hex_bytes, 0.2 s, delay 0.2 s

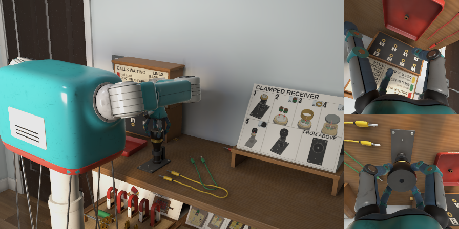R -57 648 1679, -1 100 0, -25 -1 97, 54, tips 0 -33 122, 33 0 123, 0 34 122, -34 0 123. L -284 598 1834, 44 75 50, -67 64 -37, 60, tips 0 37 123, 95 0 110, 0 -37 123, -95 0 110. Base. Camera 800, 0 32 95, 100 -1 0

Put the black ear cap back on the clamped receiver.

801800840800800800B2080080080080080080080080080080080080080080080080080080085E800800800800800800800800800800800800800800800
